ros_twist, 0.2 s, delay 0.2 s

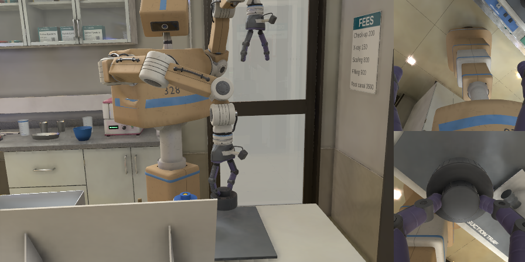R 486 -204 97, 0 0 -100, -3 -100 0, 36, tips 0 -26 146, 0 27 146. L 392 96 494, 2 0 -100, 0 -100 0, 126, tips 0 75 146, 0 -74 147. Base. Camera 1151 -974 496, -70 69 -20, 71 70 -3

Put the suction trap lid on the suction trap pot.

right_twist: {linear: {x: -0.067, y: -0.141, z: 0.122}, angular: {x: -0.01, y: 0.02, z: 0.60}}
right_gripper: {position: 0.021}
right_thumb: {thumb_x: 0.000, thumb_y: 0.000, thumb_z: 0.000}
right_index: {index_x: 0.000, index_y: 0.000, index_z: 0.000}
left_twist: {linear: {x: 0.000, y: 0.000, z: 0.000}, angular: {x: 0.00, y: 0.00, z: 0.00}}
left_gripper: {position: 0.126}
left_thumb: {thumb_x: 0.000, thumb_y: 0.000, thumb_z: 0.000}
left_index: {index_x: 0.000, index_y: 0.000, index_z: 0.000}
cmd_vel: {linear: {x: 0.000, y: 0.000}, angular: {z: 0.00}}
